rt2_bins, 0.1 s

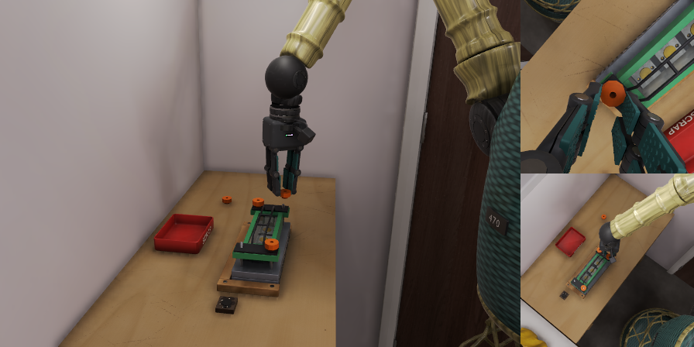R 533 -265 1008, 1 0 -100, 95 30 1, 24. Camera 631 663 1364, -5 -94 -34, -100 5 1

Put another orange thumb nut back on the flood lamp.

0 128 127 127 128 128 128 214
